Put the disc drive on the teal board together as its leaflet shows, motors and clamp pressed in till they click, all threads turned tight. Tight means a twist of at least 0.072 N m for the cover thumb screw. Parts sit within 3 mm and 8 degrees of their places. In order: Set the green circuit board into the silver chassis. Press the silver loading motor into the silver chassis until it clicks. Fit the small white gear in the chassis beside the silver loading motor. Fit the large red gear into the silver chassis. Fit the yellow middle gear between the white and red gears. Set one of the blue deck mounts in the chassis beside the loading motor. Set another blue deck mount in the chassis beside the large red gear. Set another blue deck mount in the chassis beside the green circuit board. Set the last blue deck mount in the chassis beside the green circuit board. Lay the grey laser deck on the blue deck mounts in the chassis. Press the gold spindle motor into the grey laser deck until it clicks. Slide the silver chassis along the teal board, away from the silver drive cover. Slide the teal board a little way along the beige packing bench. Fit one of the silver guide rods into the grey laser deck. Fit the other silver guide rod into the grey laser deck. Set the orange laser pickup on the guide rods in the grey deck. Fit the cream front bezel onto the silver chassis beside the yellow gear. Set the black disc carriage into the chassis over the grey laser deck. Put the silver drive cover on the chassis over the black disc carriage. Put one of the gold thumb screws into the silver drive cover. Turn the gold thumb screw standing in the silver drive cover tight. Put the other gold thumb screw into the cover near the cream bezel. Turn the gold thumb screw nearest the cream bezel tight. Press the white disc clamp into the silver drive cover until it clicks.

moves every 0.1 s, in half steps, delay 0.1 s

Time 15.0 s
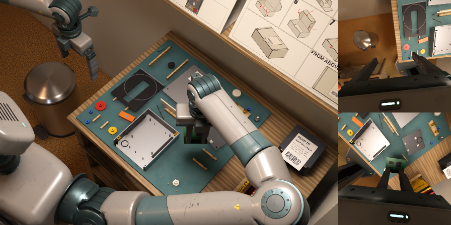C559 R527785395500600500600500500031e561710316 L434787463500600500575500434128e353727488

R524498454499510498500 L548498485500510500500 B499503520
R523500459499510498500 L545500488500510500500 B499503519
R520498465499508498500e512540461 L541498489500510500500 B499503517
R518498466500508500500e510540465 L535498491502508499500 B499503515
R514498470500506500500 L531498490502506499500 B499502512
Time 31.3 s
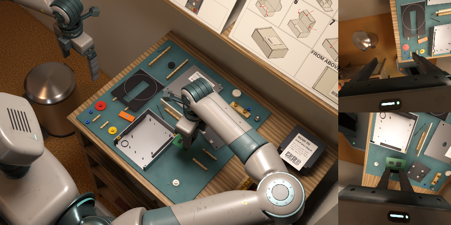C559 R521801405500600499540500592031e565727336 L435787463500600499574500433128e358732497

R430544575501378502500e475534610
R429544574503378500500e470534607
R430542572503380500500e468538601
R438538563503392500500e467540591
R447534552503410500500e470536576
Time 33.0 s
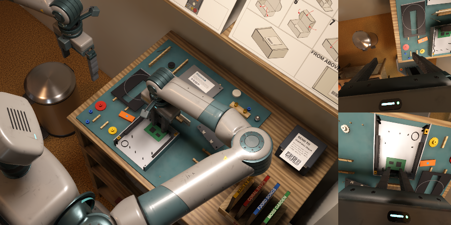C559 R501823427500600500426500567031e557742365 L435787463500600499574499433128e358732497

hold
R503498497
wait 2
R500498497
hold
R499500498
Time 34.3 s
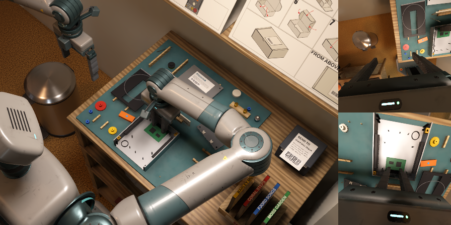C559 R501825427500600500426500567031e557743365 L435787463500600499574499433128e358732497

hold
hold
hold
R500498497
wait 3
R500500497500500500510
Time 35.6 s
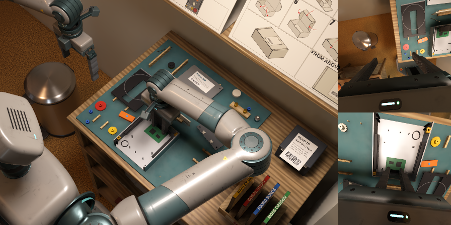C559 R501824427500600500426500567034e557742365 L435787463500600499574499433128e358732497

R517398499
R549420503500516500500
R586460508500538500500e518480459
R618498513500556500500e525502450
R629512513500564500500e524510454
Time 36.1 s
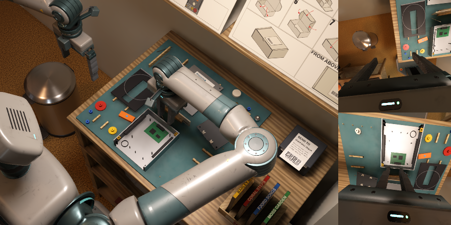C559 R511809428500600500435500576034e560735358 L435787463500600499574499433128e358732497

R632516514500566500500e522518458
R629516513500566500500e517518467
R631516512500566500500e513518476
R631518512500568497500e510516481
R631516515500568497500e507516489
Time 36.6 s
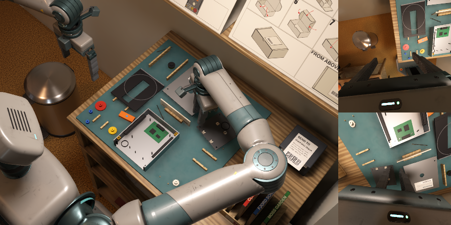C559 R539813432499600500479500598034e564738350 L435787463500600499574499433128e358732497

R631516515500566497500e503518497
R631516515502566499500e501518504
R629516513502566499500
R629516513500566497500
R628516515500564497500
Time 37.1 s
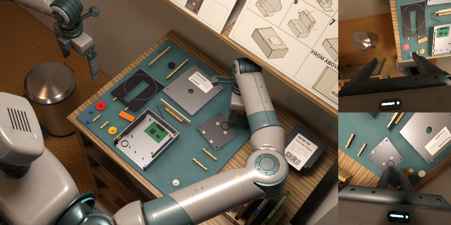C559 R568817435499600500529501596034e564742351 L435787463500600499574500433128e358732497

R613520512500552497500
R590522510500534497500
R555518506500518497500
R527508504
hold
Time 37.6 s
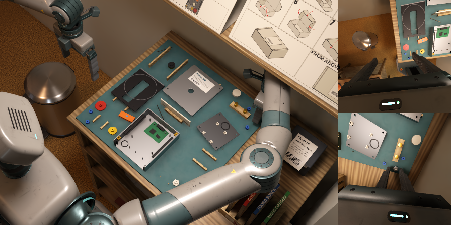C559 R588821437499600499557501582034e562746356 L435787463500600499574500433128e358732497

hold
hold
hold
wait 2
R497498500
hold
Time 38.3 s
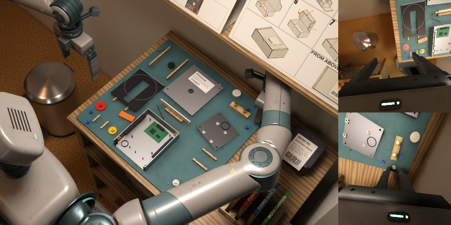C559 R589822437500600500557500582034e562746356 L435787463500600499574500433128e358732497

hold
hold
R497498497500500500495
R497500497
R496504495503500500500
R498508494
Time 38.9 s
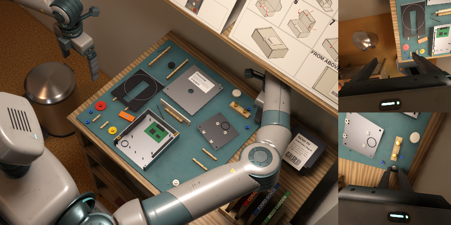C559 R588822437500600500557500582029e562747356 L435787463500600499574500433128e358732497

R498510494
R497510497
R499510498
R499510498
R499510498e496502511
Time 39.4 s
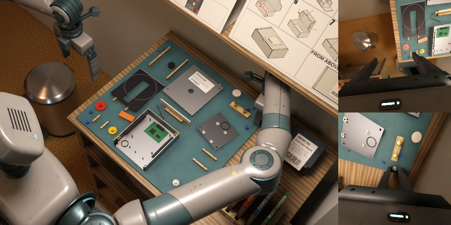C559 R588824437500600501557500582029e563748355 L435787463500600499574500433128e358732497

R499510498
R499510498
R499508498
hold
hold
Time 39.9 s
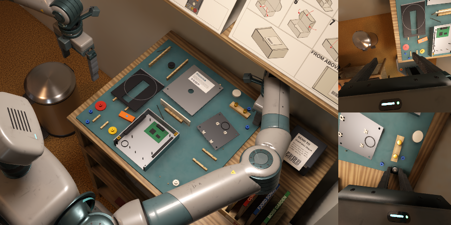C559 R588827437500600501557500582029e562748356 L435787463500600499574500433128e358732497

hold
R499498498500500500471
hold
hold
hold
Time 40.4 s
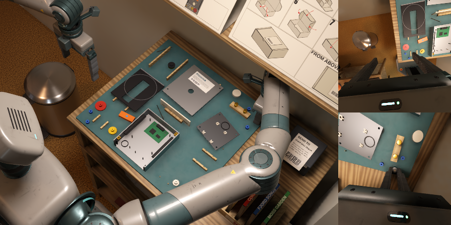C559 R588827437500600501557500582018e562748356 L435787463500600499574500433128e358732497

R497496497
R488478495
R475456492
R443448485
R410456477
R385472469e511472464
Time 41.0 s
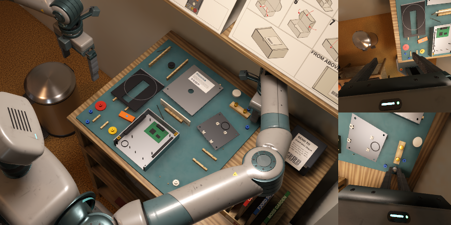C559 R580820435501600501557499582018e564744351 L435787463500600499574500433128e358732497

R372482467498502501500e508476469
R369488467e505478478
R367490466e502486487
R369490467498502504500e499486498
R368490468e497486503
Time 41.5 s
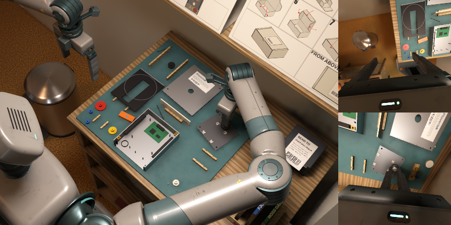C559 R552817429501600501558499582018e565738345 L435787463500600499574499433128e358732497

R368492468500504503500e493484511
R368492468
R368490468498502501500
R368490468498502501500
R368490468
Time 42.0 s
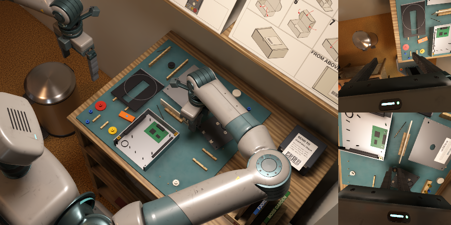C559 R524815423501600501559499581018e564735348 L435787463500600499574500433128e358732497

R368492468498502501500e478480548
R369492467
R369490467498504501500
R369490467
R369492467
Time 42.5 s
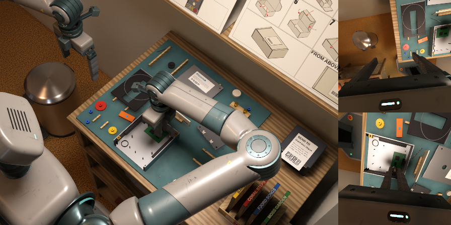C559 R496814416501600500561499579018e557730361 L435787463500600499574500433128e358732497

R373504468500502503500
R380522470e446500582
R408542475
R443558483
R474550491
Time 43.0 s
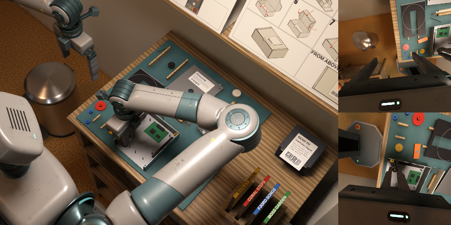C559 R473819411500600500562500579018e547731377 L434787463500600499574499433128e358732497

R493528495
hold
hold
hold
hold
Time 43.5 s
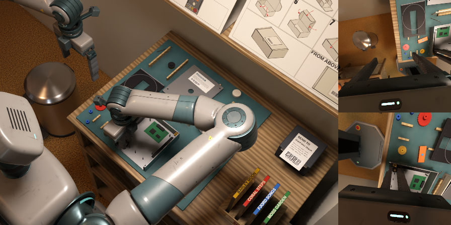C559 R472823411500600500562500579018e547734378 L435787463500600499574499433128e358732497

R501498502
R501498504502500499500
R500500506
R498504501
R499508498
R500510497
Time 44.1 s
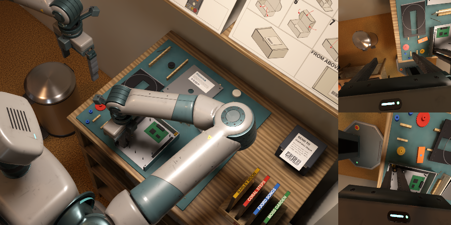C559 R472824412500600501562499579018e547734379 L435787463500600499574499433128e358732497

R500510497
R500512497
R499512498
R499514498
R500518497
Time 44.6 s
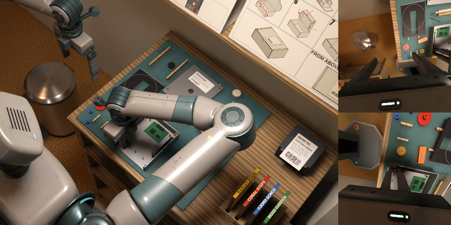C559 R472825412500600501562499579018e547735379 L435787463500600499574499433128e358732497

R500522497
R499526498500502500500
R499530498
hold
R502500499500500500500
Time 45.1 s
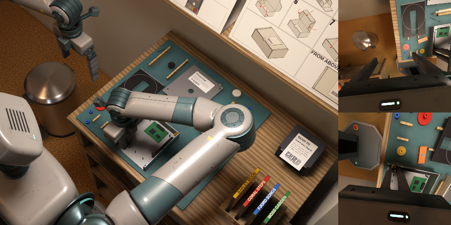C559 R472826412500600501562499578019e547736379 L435787463500600499574499433128e358732497

hold
hold
hold
R499500498
hold
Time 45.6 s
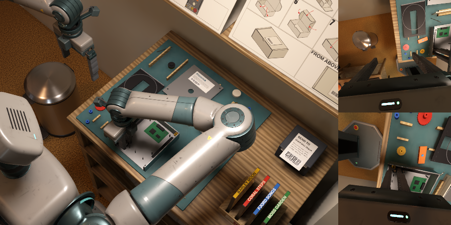C559 R472826412500600501562499578018e547736379 L435787463500600499574499433128e358732497

R499500498500500500510
R499500498500500500506
hold
hold
R502496496500500500497
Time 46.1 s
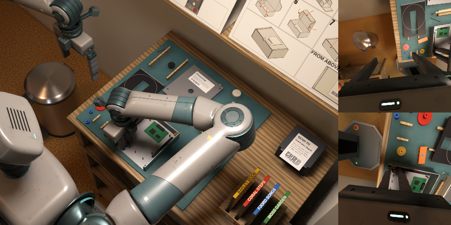C559 R472826412500600501562499578025e547736379 L435787463500600499574499433128e358732497

R508482491
R519464482500500500509
R541454465
R567458446500502500500
R585466430
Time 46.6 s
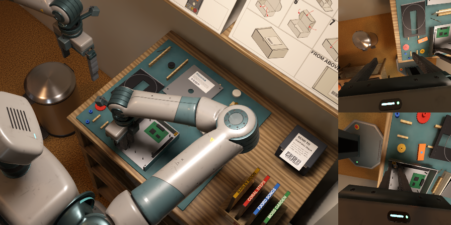C559 R476821409500600501562499578024e552732371 L435787463500600499574499433128e358732497

R591474425500504500500
R593478424500506500500e559488369
R593480424
R593480424497506500500
R593480424497506500500
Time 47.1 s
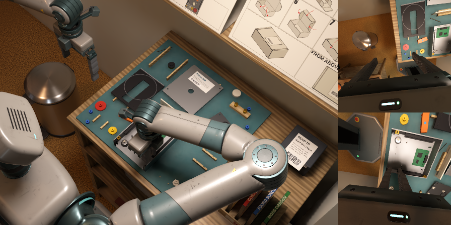C559 R496816393500600501565499576024e565730341 L435787463500600499574499433128e358732497

R590496426
R584520432
R561542448
R537556469
R515546487
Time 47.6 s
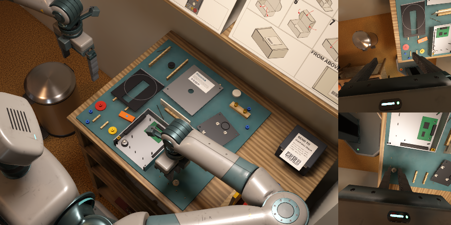C559 R513819379499600500567500575024e570737317 L435787463500600499574500433128e358732497

hold
hold
hold
R496498498502500499497
R496500498e500496503
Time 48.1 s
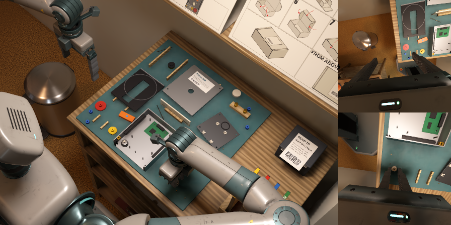C559 R515823378500600500567500575023e570739316 L435787463500600499574500433128e358732497

R496504498e498498507
R496508498
R497510500
R499512498
R499514498
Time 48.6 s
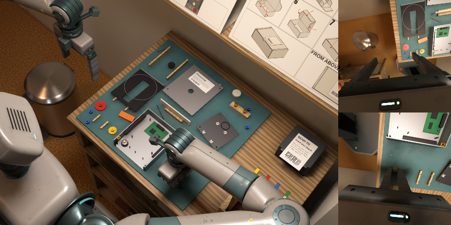C559 R514825378500600500567500575021e570739317 L435787463500600499574500433128e358732497

hold
R499506498
hold
hold
hold
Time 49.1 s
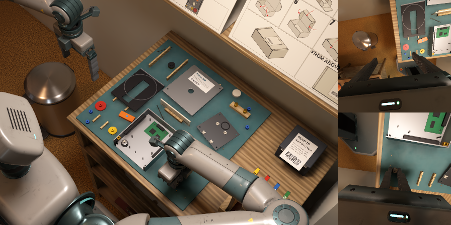C559 R514827378500600500567500575021e571740318 L435787463500600499574500433128e358732497

R499498498500502500479
hold
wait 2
R500492500
R499466498
R493438504
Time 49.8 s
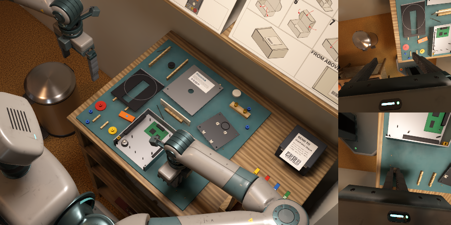C559 R514825378500600500567500574010e570739317 L435787463500600499574500433128e358732497

R471420519
R447424540e481436574
R420454560
R403488574
R394514579
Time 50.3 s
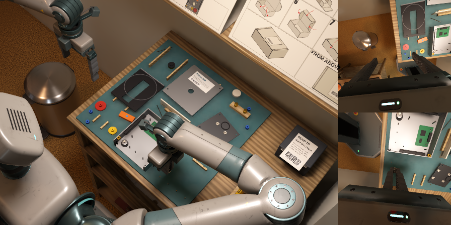C559 R503813387501600500567500574010e566728335 L435787463500600499574500433128e358732497

R393522581
R393524581
R396524578e432508642
R411526565
R432526550
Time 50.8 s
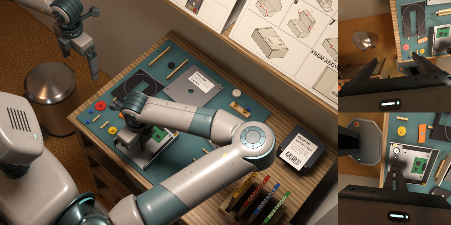C559 R480818405501600500567500574010e553729368 L435787463500600499574500433128e358732497

R461518528
R483508511
hold
hold
hold
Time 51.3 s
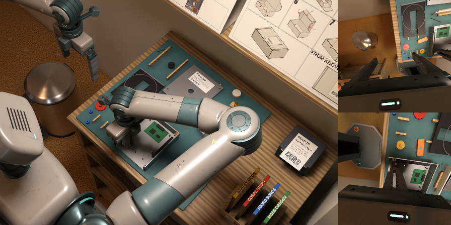C559 R475821409500600500567500574010e549731374 L435787463500600499574500433128e358732497

hold
hold
hold
R502500496
hold
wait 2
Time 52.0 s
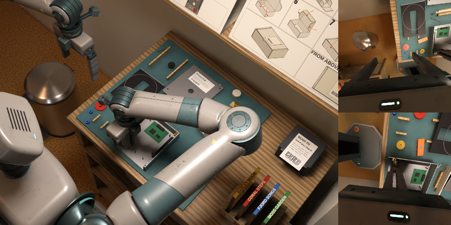C559 R476821409500600500567500574010e550731374 L435787463500600499574499433128e358732497

hold
R500502500
R500504500
R500508500
R502510499
R500512497
R500512497
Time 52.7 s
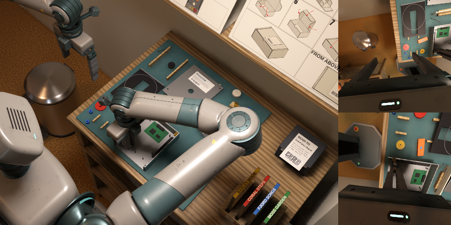C559 R476822409500600500567500574010e550733374 L435787463500600499574499433128e358732497

R500512497
R500512497
R500510497
R500510497
hold
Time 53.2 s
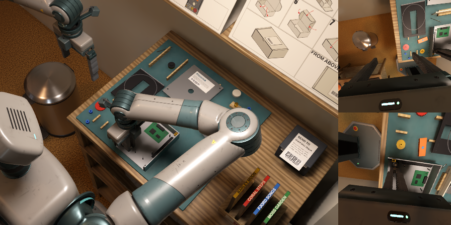C559 R476825409500600500567500574010e550735375 L435787463500600499574499433128e358732497

hold
R500502497500500500510 L500498497500500500460
R500502497500500500506 L500500497500500500460
L500498497500500500460
L500498497500500500460
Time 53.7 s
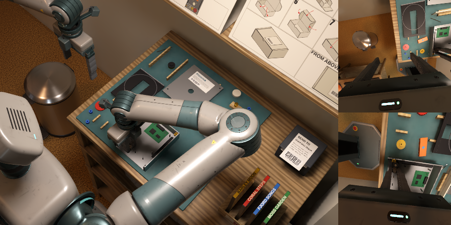C559 R476826409500600500567500574016e550735375 L435787463500600499574499433088e358732497

L500498497500500500460
L500498497500500500462
hold
hold
hold
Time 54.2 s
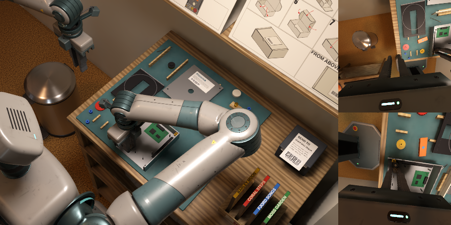C559 R476826409500600500567500574016e550735375 L435787463500600499574499433021e358732497

R506486495 L505510493
R517464489 L512530487
R539444475500508500500 L522556476
R566436457500522500500 L532576467
R586438443500542500500 L536590462503500500500e559536513
R596442437500562500500 L539596459e563540512
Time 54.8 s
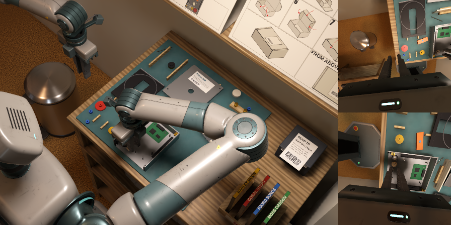C559 R483817404500600500573500569016e557729361 L439797459500600499574499433021e366737499

R598446436500574500500 L537596460e562544511
R598448436499580498500 L536596462
R599446437499582498500 L531586466
R598446436499582498500e525476353 L525574474
R598448436498582501500e516484352 L514550483
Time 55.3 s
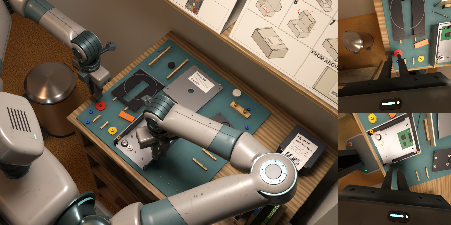C559 R505805391500600501598500520016e565722330 L446818452499600500574500433021e379748500

R598448436498582501500 L508526491
R598446436500582500500 L502508496
R599446437499582498500
R599448437499580498500
R597448438499574498500
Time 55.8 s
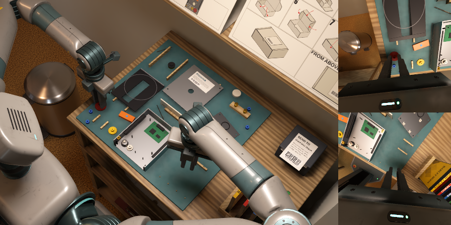C559 R526794377500600501591501459016e566723299 L448823450500600500574500433021e380750500

R588456443499556498500e486512409
R574468451e489514431
R550482466e492510457
R527492482
R509498495499500498500
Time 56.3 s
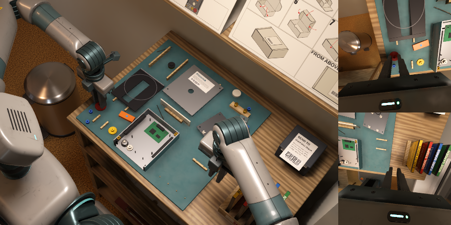C559 R543787366499600501574501433016e563726283 L448823450500600500574500433021e380750501

R500498500
hold
hold
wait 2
R496498501
hold
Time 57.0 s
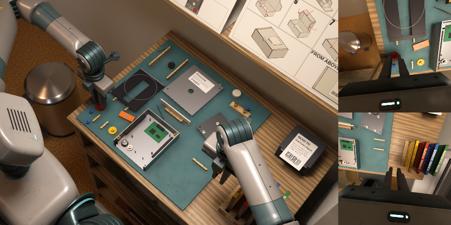C559 R543787366500600500574500433016e563725284 L448823450500600500574500433021e380750501

R496498501
hold
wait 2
L499500498
L497504500500498500500
L497506500
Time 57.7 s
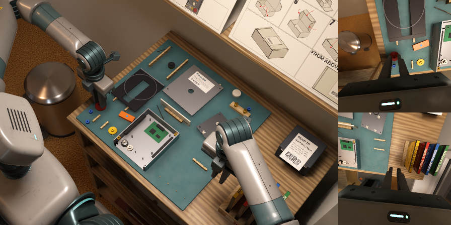C559 R543787366500600500574500433016e563725284 L448823450500600500574500433021e380750501

L498508501
L498508501
L499510498
L499510498
L499510498
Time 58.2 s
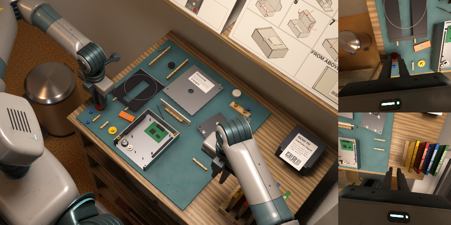C559 R543787366500600500574500433016e563725284 L448825450500600500575500433021e380751501

L497508500
hold
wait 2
L499498498
L499498498499500498479
hold
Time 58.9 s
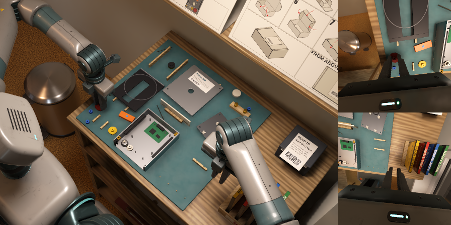C559 R543787366500600500574500433016e563725284 L448827450500600500575500433021e380752501

hold
hold
hold
L502480496
L507454489
L526440465e549456495
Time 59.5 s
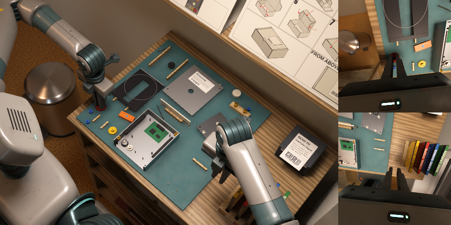C559 R543787366500600500574500433016e563725284 L448825450500600499575499434011e380751501

L547444434
L567460409
L577476396
L581488392500500500500
L581492389e652486447
